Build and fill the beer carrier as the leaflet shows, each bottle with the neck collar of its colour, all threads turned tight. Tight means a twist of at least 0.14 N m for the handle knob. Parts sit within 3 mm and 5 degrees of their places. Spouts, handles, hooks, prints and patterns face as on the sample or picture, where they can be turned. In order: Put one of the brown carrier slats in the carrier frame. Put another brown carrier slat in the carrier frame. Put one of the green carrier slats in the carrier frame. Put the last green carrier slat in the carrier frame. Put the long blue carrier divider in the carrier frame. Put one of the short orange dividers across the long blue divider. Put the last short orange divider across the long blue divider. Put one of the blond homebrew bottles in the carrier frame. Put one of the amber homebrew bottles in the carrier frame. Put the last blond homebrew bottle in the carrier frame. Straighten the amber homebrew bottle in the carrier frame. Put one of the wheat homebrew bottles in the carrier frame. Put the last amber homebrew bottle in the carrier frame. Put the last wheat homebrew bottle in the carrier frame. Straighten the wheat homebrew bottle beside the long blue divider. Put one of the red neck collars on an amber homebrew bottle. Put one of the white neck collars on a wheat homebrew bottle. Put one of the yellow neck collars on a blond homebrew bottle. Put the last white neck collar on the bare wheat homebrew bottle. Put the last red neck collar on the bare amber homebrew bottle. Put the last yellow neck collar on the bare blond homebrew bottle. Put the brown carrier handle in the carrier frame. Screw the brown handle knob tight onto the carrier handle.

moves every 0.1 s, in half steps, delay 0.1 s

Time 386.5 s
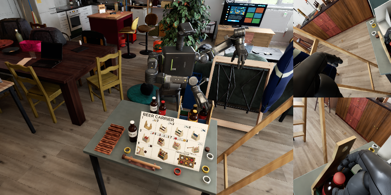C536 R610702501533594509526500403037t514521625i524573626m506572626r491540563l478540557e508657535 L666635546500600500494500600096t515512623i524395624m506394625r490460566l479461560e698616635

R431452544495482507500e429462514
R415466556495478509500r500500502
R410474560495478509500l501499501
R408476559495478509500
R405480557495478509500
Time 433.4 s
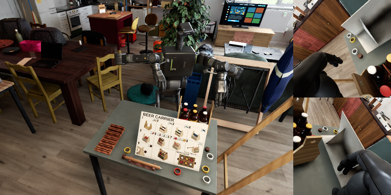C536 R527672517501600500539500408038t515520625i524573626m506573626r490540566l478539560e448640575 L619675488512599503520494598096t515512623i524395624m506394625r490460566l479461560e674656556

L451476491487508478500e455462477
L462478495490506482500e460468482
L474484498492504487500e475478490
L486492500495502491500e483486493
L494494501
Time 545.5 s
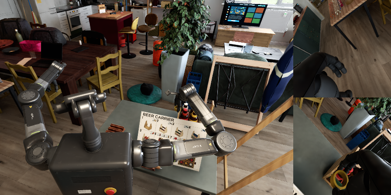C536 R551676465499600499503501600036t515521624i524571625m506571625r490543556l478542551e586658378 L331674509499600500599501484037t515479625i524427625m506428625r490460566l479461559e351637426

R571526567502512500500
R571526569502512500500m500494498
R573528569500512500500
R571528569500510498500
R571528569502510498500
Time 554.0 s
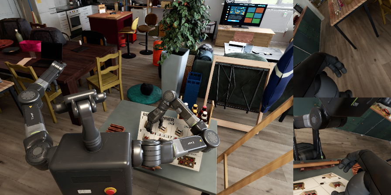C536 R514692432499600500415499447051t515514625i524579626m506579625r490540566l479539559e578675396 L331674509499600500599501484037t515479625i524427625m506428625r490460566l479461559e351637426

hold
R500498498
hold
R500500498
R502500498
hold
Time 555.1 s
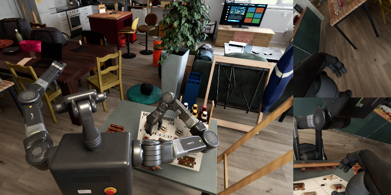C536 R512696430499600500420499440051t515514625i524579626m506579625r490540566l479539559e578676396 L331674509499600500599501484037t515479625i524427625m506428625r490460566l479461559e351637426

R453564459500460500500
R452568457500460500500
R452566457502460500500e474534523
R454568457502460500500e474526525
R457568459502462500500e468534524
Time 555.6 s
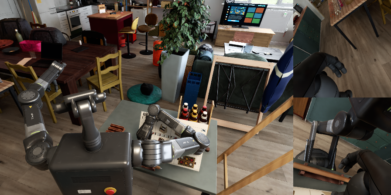C536 R500714420500600500446500416051t515514625i524579626m506579625r490540566l479539559e571687402 L331674509499600500599501484037t515479625i524427625m506428625r490460566l479461559e351637426

R459576462500468502500e463546515
R463576464500474502500
R475566474500484500500
R488546486
R497524495
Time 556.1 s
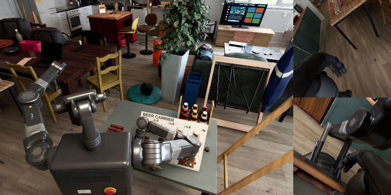C536 R490733412500600500468500405051t515514625i524579626m506579625r490540566l479539559e563697405 L331674509499600500599501484037t515479625i524427625m506428625r490460566l479461559e351637426

hold
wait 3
Rt500503500i500497500m500497500
Rt500509500i500491500m500492500
Rt501503500i500499500m500499500
Rt501507499i500497499m500497499r500500499l500501499
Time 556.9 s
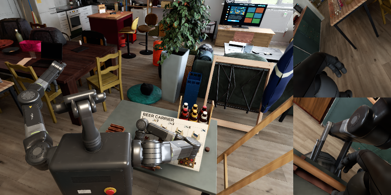C536 R490735412500600500467500405045t515516625i524576626m506576625r490540566l479539559e563699405 L331674509499600500599501484037t515479625i524427625m506428625r490460566l479461559e351637426

Rt500503500i500496500m500496500r500500501l500501500
Rt500504500i500495500m500495500r500500501
Rt500503500i500496500m500496500r500500501l500500501
Rt500503500m500499500
Rt500508498i499497499m500497499r500500498l500500498
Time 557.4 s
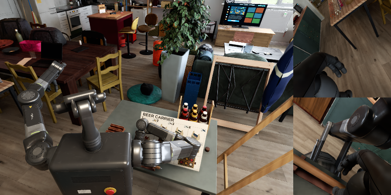C536 R490735412500600500467500405033t515523624i524570625m506571625r490540567l479539559e563699405 L331674509499600500599501484037t515479625i524427625m506428625r490460566l479461559e351637426

Rt500501500i499500500m500499500r500500499l501500500
Rt500504499i500497500m500497499r500500499l501500499
Rt500497501i501500501m500500501r500500501l500500501
hold
Ri500501500l500500501
hold
R502502498
R502518498
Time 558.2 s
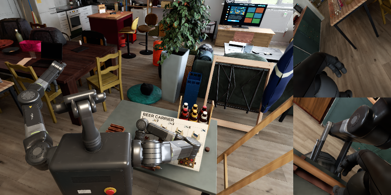C536 R490735412500600500467500405029t515525624i524568625m506569626r490540566l479539560e563699405 L331674509499600500599501484037t515479625i524427625m506428625r490460566l479461559e351637426

R500534498502498500500
R500538498
R500532498
R500518498
R500506498500500502500
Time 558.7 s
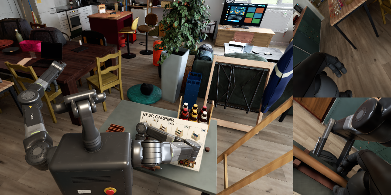C536 R490743412500600501468500405029t515525624i524569625m506569626r490540566l479539560e562701402 L331674509499600500599501484037t515479625i524427625m506428625r490460566l479461559e351637426

hold
hold
Rt500503500i500498500m500497500
Rt500505500i500496500m500494500
Rt500505500i500496500
Rt500505500i500496500m500494500
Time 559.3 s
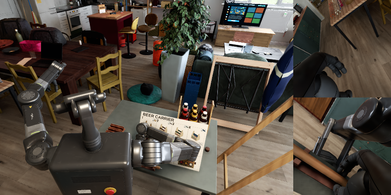C536 R490743412499600500468500405022t515528624i524566625m506565626r490540566l479539560e563701402 L331674509499600500599501484037t515479625i524427625m506428625r490460566l479461559e351637426

Rt500504500i500496500m500494500
Rt500504500i500496500m500494500
Rt500499500i500495500m500499499
Ri500495500
Rt500502499i500499500m500498499
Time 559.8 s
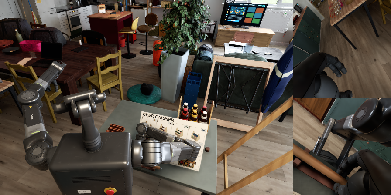C536 R490743412499600500468500405016t515530625i524560625m506560626r490540566l479539560e563701402 L331674509499600500599501484037t515479625i524427625m506428625r490460566l479461559e351637426

Rt500511497i499499499m500494498r500500499l500500499
Rt501518495i499496498m499492497r500500497l500500497
Rt502520494i499493497m499490496l501500497
Rr500500497
Rr500500497l501501498
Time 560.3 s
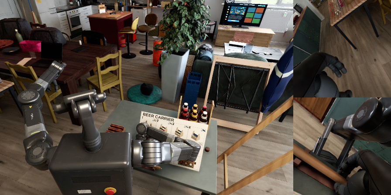C536 R490743412499600500468500405012t515532624i524560625m506559625r490540564l479539557e563701402 L331674509499600500599501484037t515479625i524427625m506428625r490460566l479461559e351637426

R500496498l501500498
R500484498r500500497l500500498
R500470498r500500497l500500498
R500464498
R500464498t501518494r500501497l500501498
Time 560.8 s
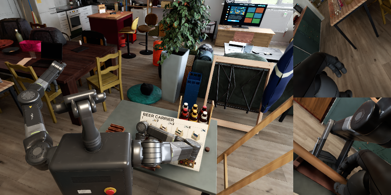C536 R490740412499600501468500405012t516532624i524560625m506559625r490540560l479540554e563700403 L331674509499600500599501484037t515479625i524427625m506428625r490460566l479461559e351637426

R500476498
R502490498
Rr500501498l500501498
hold
R500496500
R503480508502500498500m500490496r500502499
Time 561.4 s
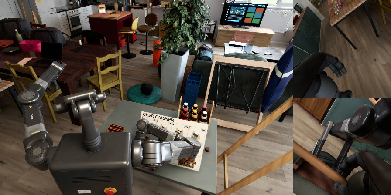C536 R490736412499600501468500405012t516532624i524560625m506559625r490541556l478541551e563699404 L331674509499600500599501484037t515479625i524427625m506428625r490460566l479461559e351637426

R507462521507500497500e505470521
R513438536510500497500e507450533
R517420549512498498500e508436540
R518410553513496496500e510420544
R520404556513498496500e508412540
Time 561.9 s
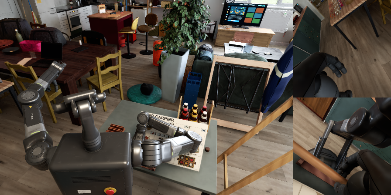C536 R493724419500600507469507405012t516532624i524560625m507559626r490543556l478542551e564690410 L331674509499600500599501485037t515479625i524427625m506428625r490460566l479461559e351637426

R520402556513498496500e507410533
R520404556513498496500e502412529
R520406556515498496500e497414524
R520404559515498496500e497410518
R521408562515498494500e494406513
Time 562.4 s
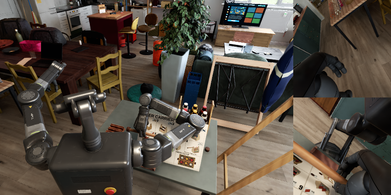C536 R498702433504598517471518406012t516532624i524560625m507559626r490543556l478542551e566667418 L331674509499600500599501485037t515479625i524427625m506428625r490460566l479461559e351637426

R523414566515498494500e495412507
R526422572517498494500m499489495e489416504 Le502504502
R528434583517496494500e486420502
R531454593519496495500e481430503
R534478600521496495500e481452505
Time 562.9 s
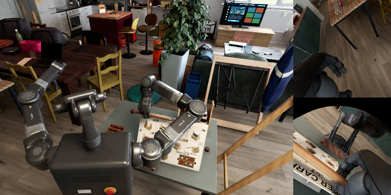C536 R505678454507594532475533409012t516532624i524560625m507559626r490543556l478542551e563644420 L331674509499600500599501484037t515479625i524427625m506428625r490460566l479461559e351637426

R534500602521496495500e480480513
R534520602521498493500e479504521
R532534600519498495500e476514527
R532538598517496494500e476518525
R532542598517496494500e472514526
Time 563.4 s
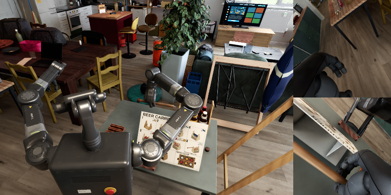C536 R514679482511587547478548415012t516532624i524560625m507559626r490543556l478542551e558639424 L331674509499600500599501484037t515479625i524427625m506428625r490460566l479461559e351637426

R531542595519496495500
R532538596519498495500
R532536588517498494500
R523528566513498496500
R516520543508498497500
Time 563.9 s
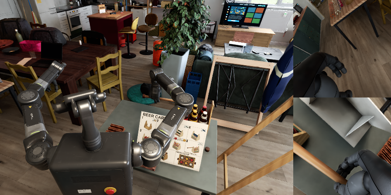C536 R523688508513579560483561423012t516532624i524560625m507559626r490543556l478542551e550643431 L331674509499600500599501484037t515479625i524427625m506428625r490460566l479461559e351637426

R507510521
hold
hold
R501500496i499494498m498488494
hold
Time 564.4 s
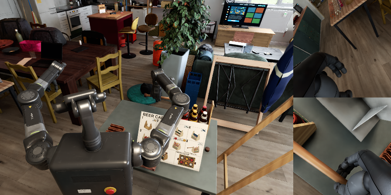C536 R525691514514577563484564425012t516532624i524560625m507559626r490543556l478542551e547644434 L331674509499600500599501484037t515479625i524427625m506428625r490460566l479461559e351637426

hold
R508498497502500502500
R517498494
R521498493502500502500
R519498493
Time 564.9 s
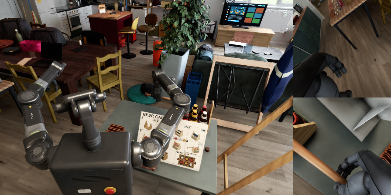C536 R526691514513576563484564425012t516532624i524560625m506558625r490543556l478542551e548645433 L331674509499600500599501484037t515479625i524427625m506428625r490460566l479461559e351637426

R513498494
hold
hold
hold
R498490498
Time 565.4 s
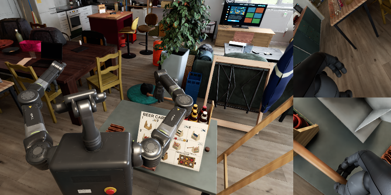C536 R529691513512576563483565426012t516532624i524560625m506558625r490543556l478542551e550645431 L331674509499600500599501485037t515479625i524427625m506428625r490460566l479461559e351637426

R500484498
hold
hold
R502496498
hold
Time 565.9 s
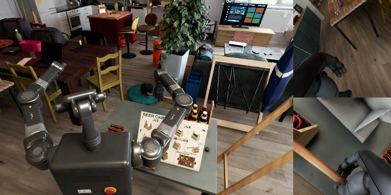C536 R529690513512576563483565425012t516532624i524560625m506558625r490543556l478542551e550645432 L331674509499600500599501484037t515479625i524427625m506428625r490460566l479461559e351637426

R505496497
R505498497t500517494
R507498497
R505498497
R505498497
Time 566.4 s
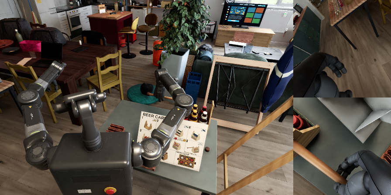C536 R530689513513576563483565426012t516532624i524560625m506558625r490543556l478542551e550645431 L331674509499600500599501484037t515479625i524427625m506428625r490460566l479461559e351637426

hold
hold
hold
R505500493498500498500
R512504490499498494500
R524506487499498494500
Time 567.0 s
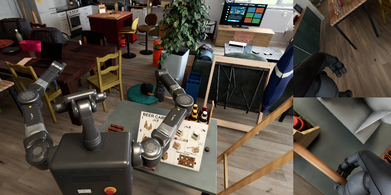C536 R531690513513577563484564425012t516532624i524560625m506558625r490543556l478542551e551645431 L331674509499600500599501485037t515479625i524427625m506428625r490460566l479461559e351637426

R537504485499500496500e516496486
R553500482
R563496481
R570498480
R568500480500500498500
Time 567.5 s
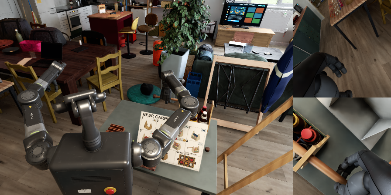C536 R544691509515577563486564425012t516532624i524560625m506558625r490543556l478542551e557645427 L331674509499600500599501484037t515479625i524427625m506428625r490460566l479461559e351637426

R565500481499500496500
R559498482499500494500
R536500487498500488500
R513500494496500483500
R496500497496500485500t499517495
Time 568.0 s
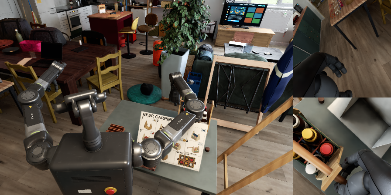C536 R558692505520576562491564424012t515532624i524560625m506558625r490543556l478542551e563646421 L331674509499600500599501484037t515479625i524427625m506428625r490460566l479461559e351637426

R496498499498500488500
R498498498499500492500
hold
hold
hold
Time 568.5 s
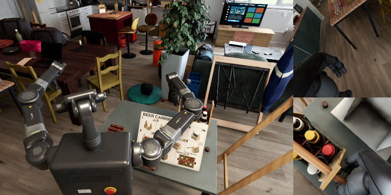C536 R558692505526576560495563423012t515532625i524560625m506558625r490543556l478542551e561645423 L331674509499600500599501484037t515479625i524427625m506428625r490460566l479461559e351637426

Rt500513496i499496499m500491496
Rt500505499i500499500m500497499
Rt500499500i500501500m500501500
Rt500499500i500501500
Rt500498500i500502500m500502500
Rt500498500i500503500m500502500
Rt500495500i500506500m500507500r500499501l500499501
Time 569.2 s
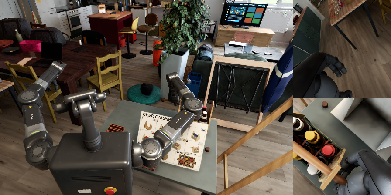C536 R558692505526576560495563423017t515529625i524562625m506560625r490543556l478542551e561645423 L331674509499600500599501485037t515479625i524427625m506428625r490460566l479461559e351637426

Rt500494500i500508500m500509500r500499502
Ri500507500r500498506l500499504
Rr500499504l501499504
Rr500498507l501499506
hold
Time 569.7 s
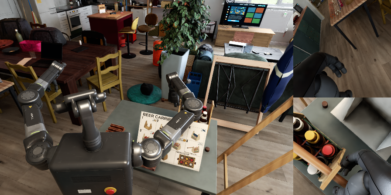C536 R558692505526576560495563423032t515523625i524570625m506570625r490541560l478540554e561645423 L331674509499600500599501484037t515479625i524427625m506428625r490460566l479461559e351637426

R498494498r500499505l500499504
R498476498498502500500l500500502e492486503
R498460498498504502500e487476506
R497462495495516503500
R495476491491528505500
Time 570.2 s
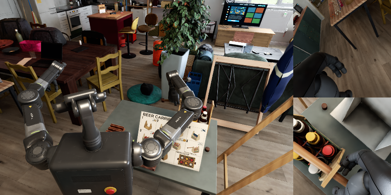C536 R558688505526576559494562422033t515523625i524571625m506570625r490540566l479539559e560642423 L331674509499600500599501484037t515479625i524427625m506428625r490460566l479461559e351637426

R494484489491536507500
R494490483491538509500
R495490479489538508500
R494490475489538508500
R492492473489536506500
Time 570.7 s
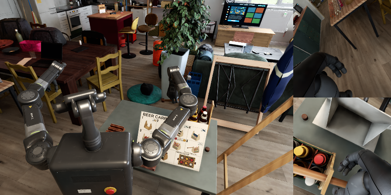C536 R557684502536583542466554423033t515523625i524571625m506570625r490540566l479539559e554641428 L331674509499600500599501484037t515479625i524427625m506428625r490460566l479461559e351637426

R492494471489538506500
R494494471489538506500
R494496471491536509500
R494496469491536509500
R496496469489538508500
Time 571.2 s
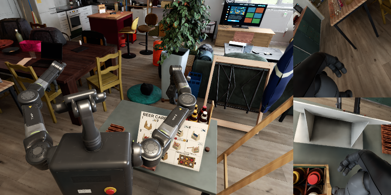C536 R555683494541589521438544434033t515523625i524571625m506570625r490540566l479539559e553642429 L331674509499600500599501485037t515479625i524427625m506428625r490460566l479461559e351637426

R498496471489538508500e502498500
R498498473489538508500
R500496474489538506500
R500498474489538506500
R501498478491538509500
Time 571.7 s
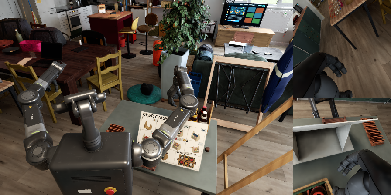C536 R554683486538593497416533456033t515523625i524571625m506570625r490540566l479539559e556643427 L331674509499600500599501484037t515479625i524427625m506428625r490460566l479461559e351637426

R503498482493538509500e511502494
R504496486493538507500e509500493
R506494489495538505500e511500492
R507498491495538505500
R509496495497540504500
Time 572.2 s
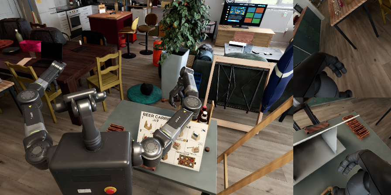C536 R555683482527594479404525486033t515523625i524571625m506570625r490540566l479539559e559644424 L331674509499600500599501485037t515479625i524427625m506428625r490460566l479461559e351637426

R510492499500540502500
R512494500502540502500
R514494502504540503500
R516494504504538501500
R519494507504538499500
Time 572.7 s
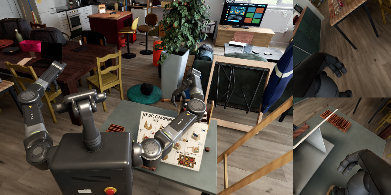C536 R558682482515594471405522521033t515523625i524571625m506570625r490540566l479539559e564645420 L331674509499600500599501484037t515479625i524427625m506428625r490460566l479461559e351637426

R519494509507540497500
R523494511509540495500
R525494512509538495500e518494474
R527494512511536494500
R527494512511538494500
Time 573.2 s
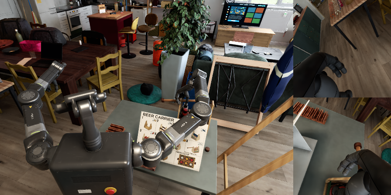C536 R563681485507596472419522554033t515523625i524571625m506570625r490540566l479539559e569645414 L331674509499600500599501484037t515479625i524427625m506428625r490460566l479461559e351637426

R526494514511538492500
R524494514511536492500
R522496515511536492500
R518496517511534492500
R511496510509522495500
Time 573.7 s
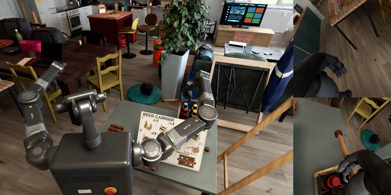C536 R570681489505598479443520580033t515523625i524571625m506570625r490540566l479539559e574645407 L331674509499600500599501484037t515479625i524427625m506428625r490460566l479461559e351637426

R502496500504508499500
R500498498
R498498498
R498498500500502498500
R503498507505516497500
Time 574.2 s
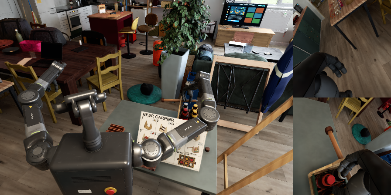C536 R572680491505598482452518586033t515523625i524571625m506570625r490540566l479539559e575645406 L331674509499600500599501484037t515479625i524427625m506428625r490460566l479461559e351637426

R508496515509530493500
R507498519511536492500
R503498523511538492500e503492494
R499502522511538492500
R495504521511536492500
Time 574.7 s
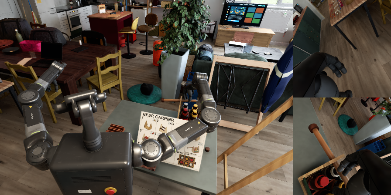C536 R574681496507599487476514596033t515523625i524571625m506570625r490540566l479539559e576645403 L331674509499600500599501484037t515479625i524427625m506428625r490460566l479461559e351637426

R491510519511536492500
R491512519511538492500
R492518513511536494500
R491522509511534494500
R493526505509526495500
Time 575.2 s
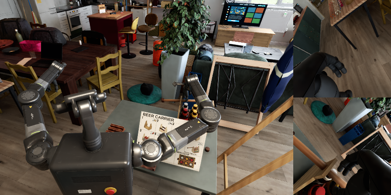C536 R572684501511599494510505599033t515523625i524571625m506570625r490540566l479539559e576645403 L331674509499600500599501484037t515479625i524427625m506428625r490460566l479461559e351637426

R496524501507518497500
R498516500
R498504498
hold
hold
